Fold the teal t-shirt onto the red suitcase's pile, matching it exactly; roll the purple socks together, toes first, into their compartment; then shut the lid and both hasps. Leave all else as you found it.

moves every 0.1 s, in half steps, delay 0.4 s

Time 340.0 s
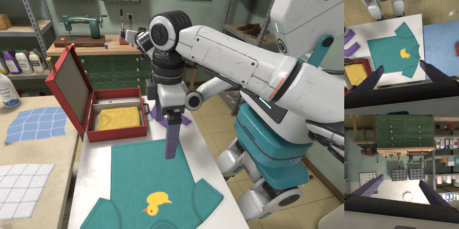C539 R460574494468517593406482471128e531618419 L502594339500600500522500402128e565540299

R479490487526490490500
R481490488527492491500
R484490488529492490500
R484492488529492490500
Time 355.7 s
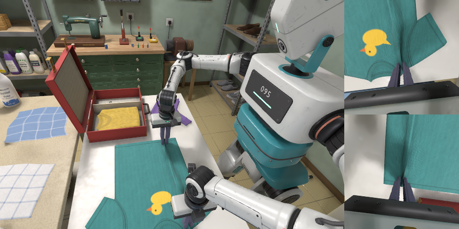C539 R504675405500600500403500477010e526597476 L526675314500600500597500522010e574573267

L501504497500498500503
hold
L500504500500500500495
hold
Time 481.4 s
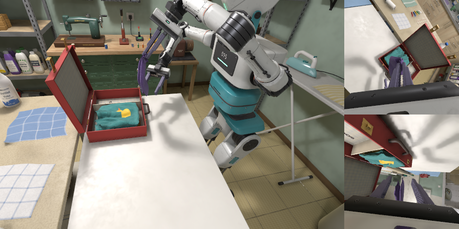C539 R480636459469534411594500467071e528586583 L479580441444580480418450528007e548537387

L510504513
L508506514
L506506515
L506504515
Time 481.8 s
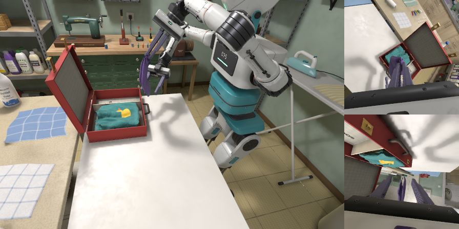C539 R480636459469534411594500467071e528586583 L482581443444580480418450528007e548537388

L506504515
L504504516
L503504517
L503502517
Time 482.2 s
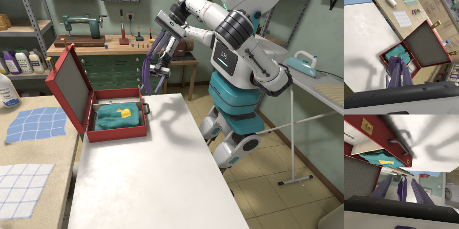C539 R480636459469534411594500467071e528586583 L483583446444580480418450528007e548537390

L501502511
hold
hold
hold
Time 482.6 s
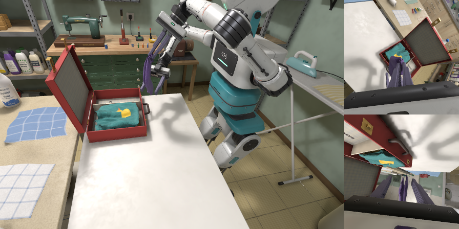C539 R480636459469535411594500467071e528586583 L484583450444580480418450528007e547537393

hold
hold
hold
hold
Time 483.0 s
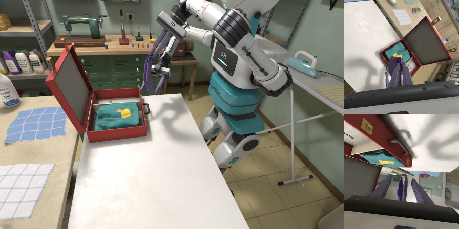C539 R480636459469535411594500467071e528586583 L484584451444580480418450528007e547537394

R500500500500500500479
hold
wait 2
R500500500500500500480
hold
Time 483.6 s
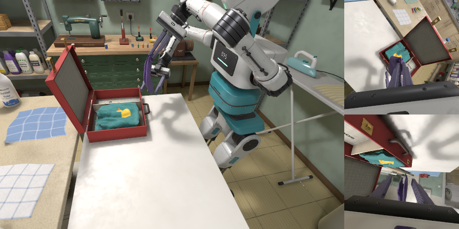C539 R480636459469534411594500467071e528586583 L484584451444580480418450528007e547537394

hold
hold
R500500500500500500485
hold
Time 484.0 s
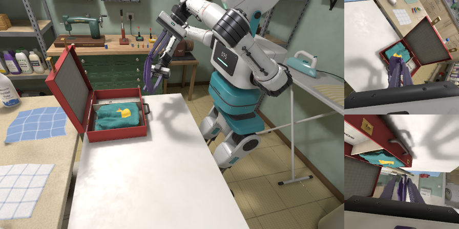C539 R480636459469534411594500467030e528586583 L484584451444580480418450528007e547537394

hold
hold
R500500500500500500485
hold
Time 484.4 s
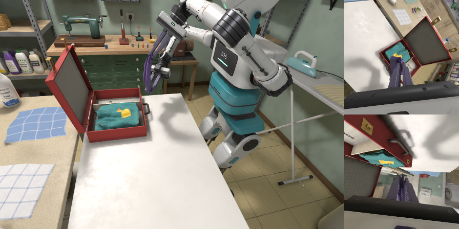C539 R480636459469534411594500467015e528586583 L484584451444580480418450528007e547537394

hold
hold
hold
hold
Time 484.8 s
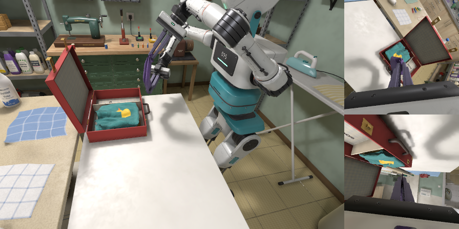C539 R480636459469534411594500467004e528586583 L484584451444580480418450528007e547537394

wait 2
R500500500491510475500 L498500501
R500500500482520448500 L497502502
R500500500479524438500 L495504503
R500500500479524438500 L495504503
R500500500477524439500 L497504502
R500500500478524441500 L497504502
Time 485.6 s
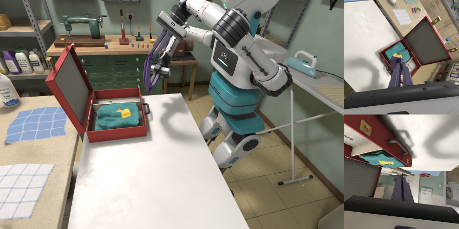C539 R480636459469534411593492465004e529586583 L484584451444580480418450528007e547537394

R500500500480524440500 L495506503
R500500500479522438500 L495508503502502499500
R500500500479522438500 L496510505
R500500500478524441500 L495510503
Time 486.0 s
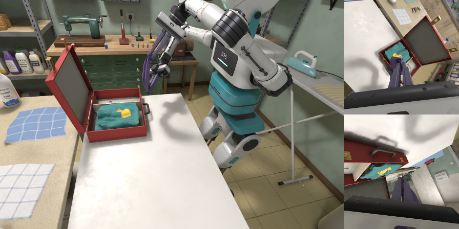C539 R480636459469534411571446455004e529586583 L483585451444580480418450528007e546537395

R500500500480524440500 L496510505
R499500503479524438500 L496510505503500501500
R500498500479524438500 L497510502
R499500498480524440500e505516504 L497510502502502499500e497502499
